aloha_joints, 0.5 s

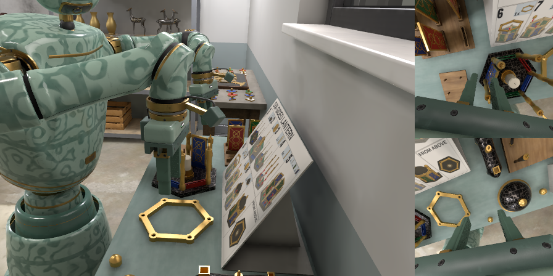R joints 113 59 -84 99 139 -125 82, 539 -333 222, 1 0 -100, 3 -100 0, 52. L joints 114 41 -94 117 120 -101 93, 502 145 173, 14 -4 -99, -24 -97 1, 25. Torso joints 184. Base. Camera 709 -824 516, -19 91 -38, 98 22 3
[1.988, 0.719, -1.636, 2.034, 2.098, -1.771, 1.624, 0.23, 1.966, 1.030, -1.472, 1.725, 2.418, -2.178, 1.434, 0.47, 0.184, 0.000, 0.000, 0.000]

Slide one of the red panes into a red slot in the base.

[2.034, 0.795, -1.683, 1.702, 2.263, -1.878, 1.566, 0.23, 1.967, 1.030, -1.472, 1.725, 2.418, -2.178, 1.435, 0.47, 0.184, 0.000, 0.000, 0.000]
